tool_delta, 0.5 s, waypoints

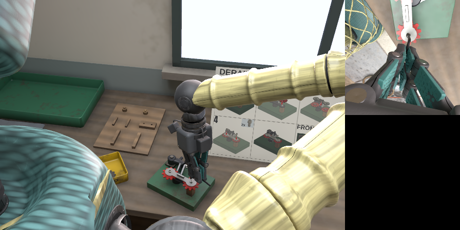R 62 762 701, 8 98 -20, 84 5 55, 3. Camera 897, -1 62 78, 100 1 0

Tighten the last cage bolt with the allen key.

R499499506500500500497
